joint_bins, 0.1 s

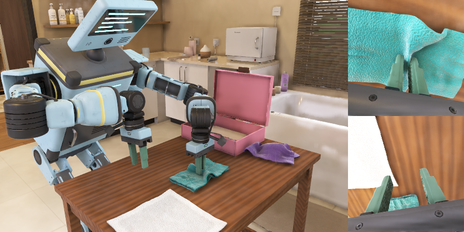R joints 126 34 -95 118 -97 87 4, 463 -117 838, 13 -3 -99, -98 16 -14, 46. L joints 104 22 -78 83 72 -92 52, 566 99 746, 0 0 -100, -11 -99 0, 10. Torso joints 317. Base. Camera 1095 -743 1287, -58 75 -31, 80 60 -3

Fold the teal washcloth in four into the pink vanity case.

128 128 128 128 128 128 128 106 131 129 130 130 131 123 129 13 128 128 128 128
